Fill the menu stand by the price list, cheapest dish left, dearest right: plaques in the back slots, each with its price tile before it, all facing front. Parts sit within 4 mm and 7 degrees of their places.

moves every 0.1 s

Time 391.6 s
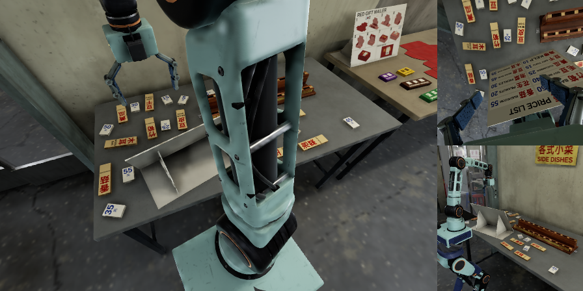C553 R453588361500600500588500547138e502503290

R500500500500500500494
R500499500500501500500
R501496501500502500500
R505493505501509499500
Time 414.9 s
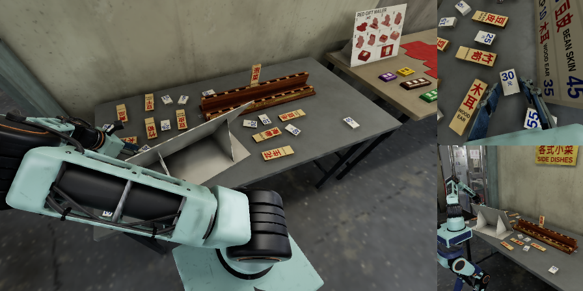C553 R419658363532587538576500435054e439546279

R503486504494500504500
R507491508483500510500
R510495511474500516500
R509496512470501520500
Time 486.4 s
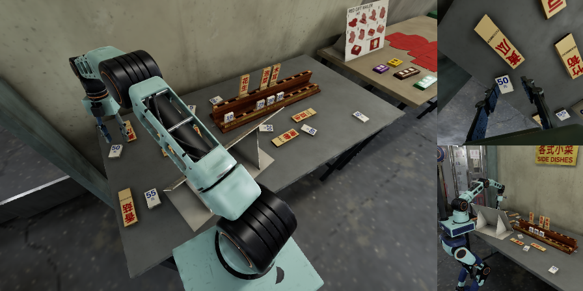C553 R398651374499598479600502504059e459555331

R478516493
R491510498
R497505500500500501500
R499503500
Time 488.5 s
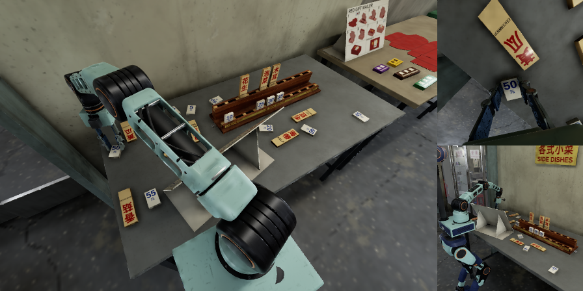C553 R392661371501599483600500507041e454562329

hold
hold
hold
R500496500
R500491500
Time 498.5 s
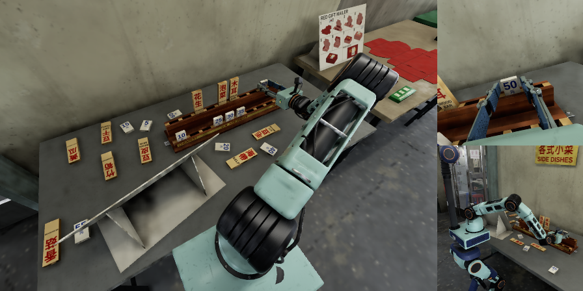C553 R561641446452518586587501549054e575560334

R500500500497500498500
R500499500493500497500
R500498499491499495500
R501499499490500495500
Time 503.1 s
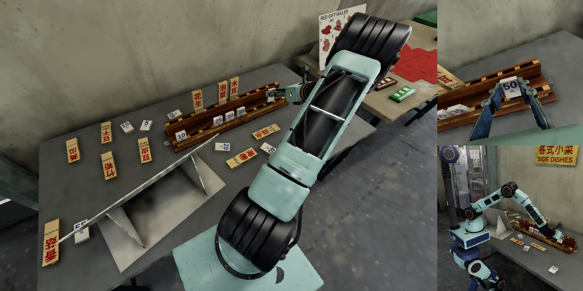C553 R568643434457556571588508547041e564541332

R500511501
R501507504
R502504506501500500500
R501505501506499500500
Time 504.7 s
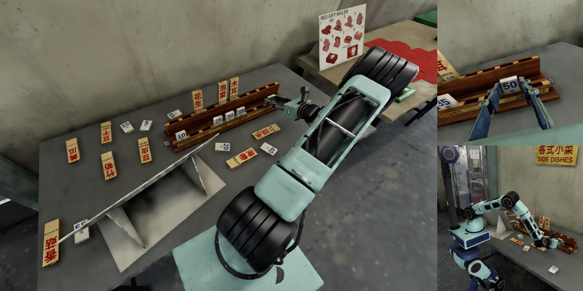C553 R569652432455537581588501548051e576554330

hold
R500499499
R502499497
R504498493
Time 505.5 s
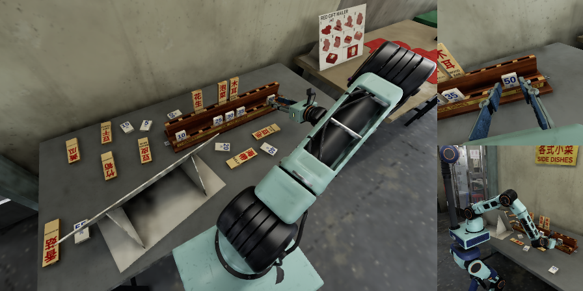C553 R572649425455537582588501548047e578550325

R486485473497491496500
R468484470496482492512
R453485469495474488500
R445488470494468486500
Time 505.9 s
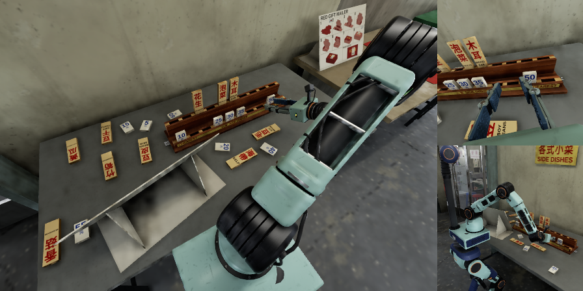C553 R561642412443546568574495567055e571538322

R440490471494464484500
R439492472495462483500
R439492474497461482500
R439492475499460482500
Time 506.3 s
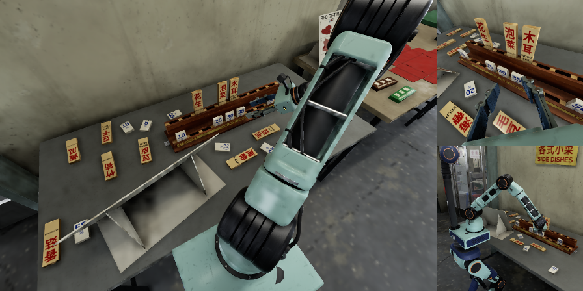C553 R536638400430566529527487595059e555528326

R441493478502461482500
R441494480504460482500
R442494483506461482500
R443494486509462483500
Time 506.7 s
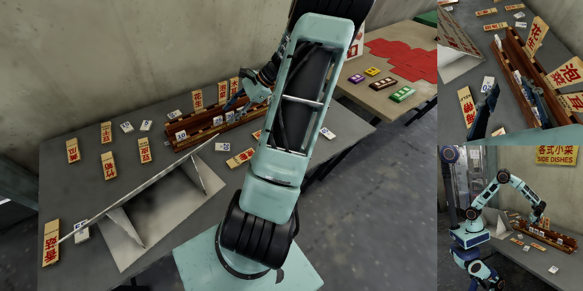C553 R511635391444583496466482592059e536522327

R444495490511463485500
R445496492512464487500
R443497495514464488500e460493494
R441498497515463489500
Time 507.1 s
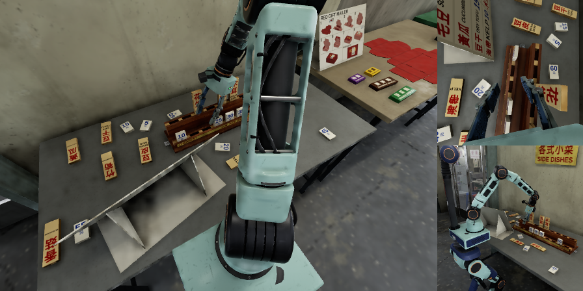C553 R487633388468594488420480557059e519517325

R438499499517463491500
R436500502519464493500
R435501504520466496500
R435503505520467498500
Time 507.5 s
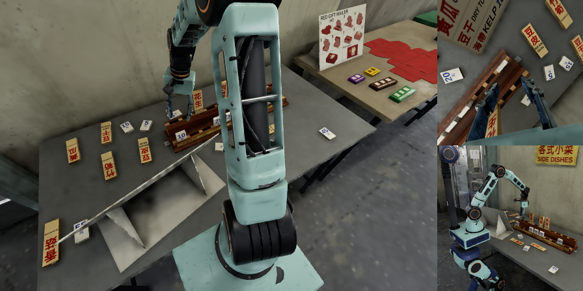C553 R460633389483599501401483501059e505517323

R436506506519469499500
R436508507519472501500e484509508
R437511508518475503500e491513515
R437513508517478505500e486516515
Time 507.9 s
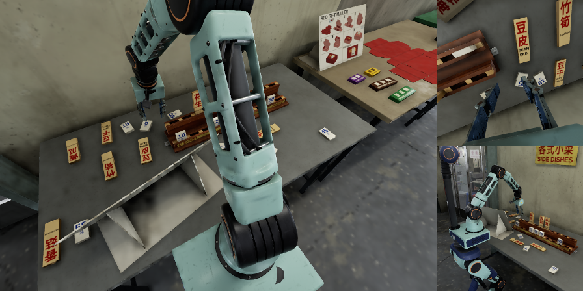C553 R432637392479596520411490456059e497521326

R437518508516482505500
R439522509515487505500
R447528509513493504500
R456532509509498502500
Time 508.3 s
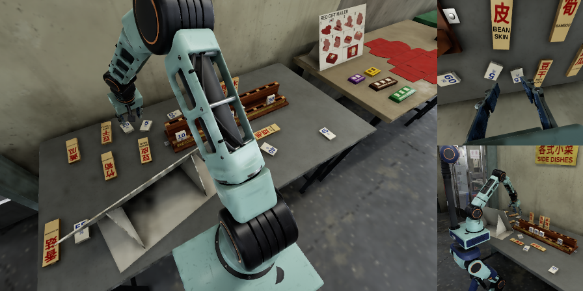C553 R406646396469589534423497436059e482530329

R472528506505500501500
R487521504503501501500
R498511503
R501506502
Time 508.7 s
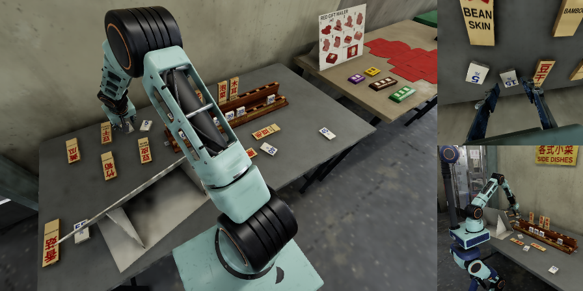C553 R397655397468587538423500436059e472537328

hold
R501501501500500500500
hold
hold
R501500500
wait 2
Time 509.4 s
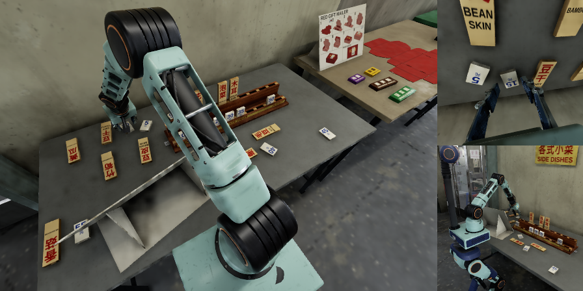C553 R398656398468587538423500436059e472537328

hold
R500508499500501500500
R500515499
R499515499
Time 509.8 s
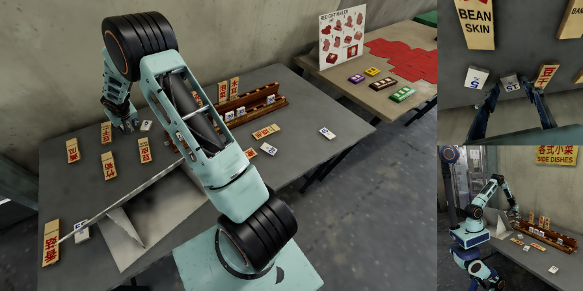C553 R398659397468587538423500437059e470539328

R500509500
hold
hold
hold
R500500500500500500471
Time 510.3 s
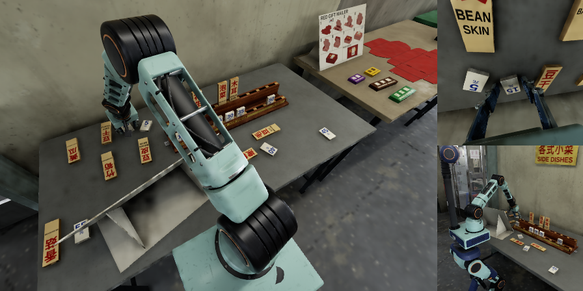C553 R398661397468587539423500437059e469540329

hold
hold
hold
hold
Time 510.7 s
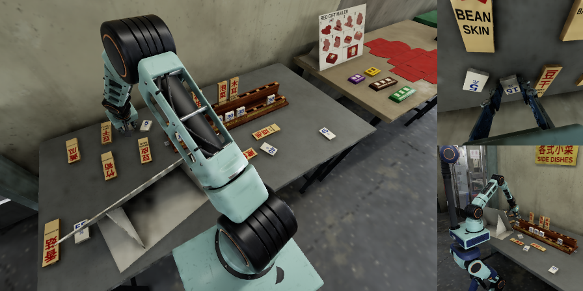C553 R398661397468587539423500437041e469540329

hold
hold
hold
R500497500
R500492499
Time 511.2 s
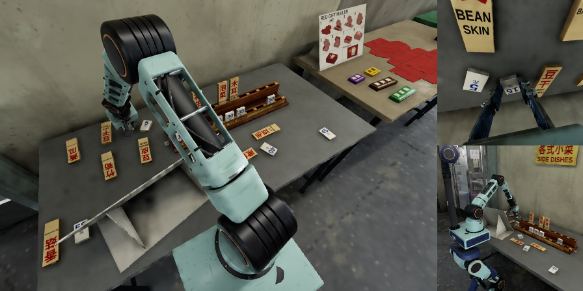C553 R398661397468587539423500437041e469540329

R501485499
R505479499499501499500
R521473498497505497500
R537467496495510496500
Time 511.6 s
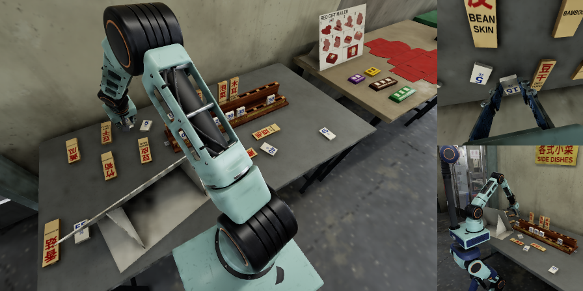C553 R402652397471588538421500439041e474534327

R551468494494517496500
R557473492493525496500e516471477
R559479490492530497500e512475475
R561482488492533498500
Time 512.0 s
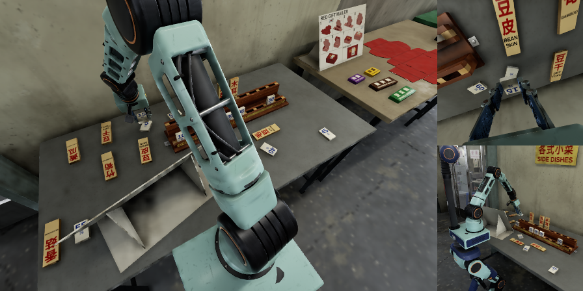C553 R425640393487592537405499468041e482521318

R564485487493536498500
R563488485494537499500
R562491483495538500500
R563493482496539500500
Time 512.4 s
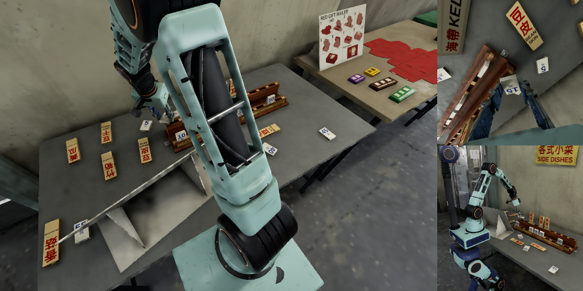C553 R451634387505595530402498522041e488513309

R563496480497540500500
R563498479498541500500
R562500478499540499500
R561503477500540499500
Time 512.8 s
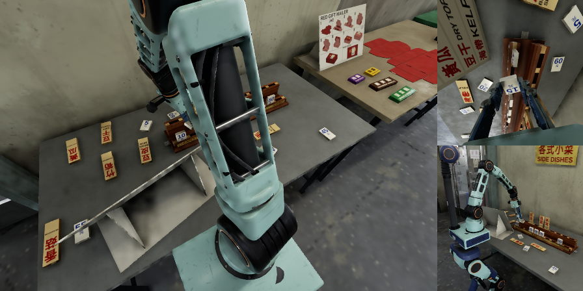C553 R478633377520596521431499573041e494509302

R560506476500540498500
R560507474500540497500
R559510473500539495500
R558512472500538494500
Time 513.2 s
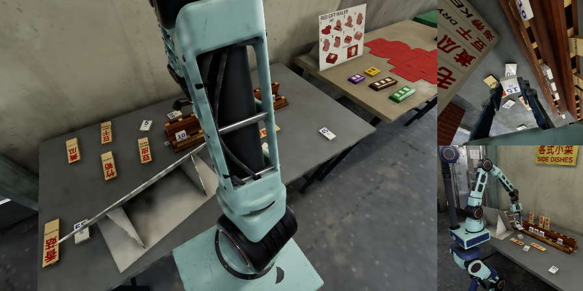C553 R504636366531595506484499599041e497507301

R556515471500536493500e494506510
R555519470499534493500e491509516
R551522470498531492500
R549526470497528492500
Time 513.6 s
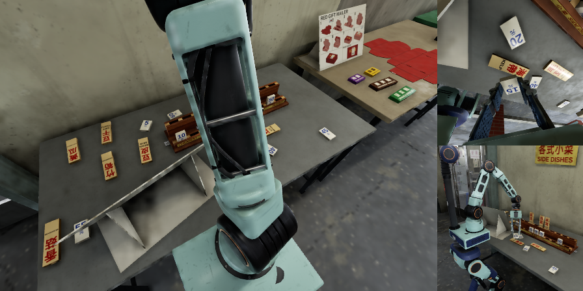C553 R527644353539591486534499594041e494511308

R543531473497520493500
R536534478497512494500
R523529487498505496500
R511522494
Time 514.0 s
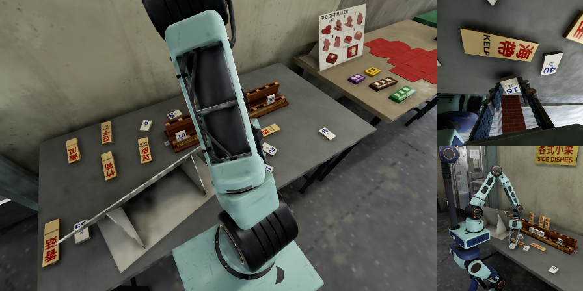C553 R543657343542587474554500584041e491520322

R503512498
R500506500
R500503500
hold
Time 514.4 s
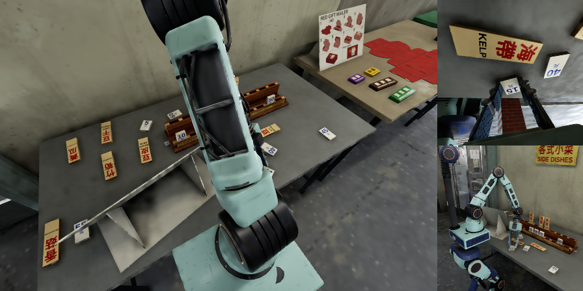C553 R544660343543586473553499585041e490523325

hold
hold
hold
R500500500500500500500
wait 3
R500500500500500500513
hold
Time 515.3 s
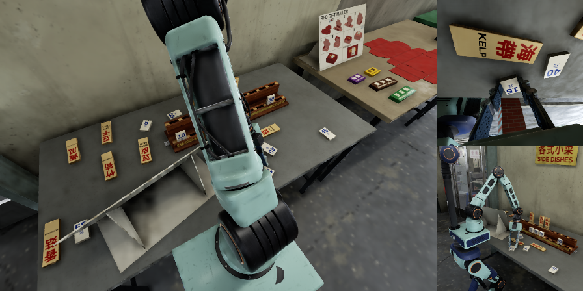C553 R544660343543586473554499584042e490523325

hold
hold
R500499500
R500495500
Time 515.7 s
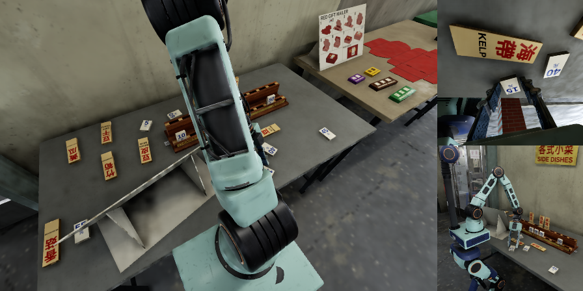C553 R544660343543586473554499584054e490523325

R501489499
R503483499
R506482502503500503500
R511487508509500510500
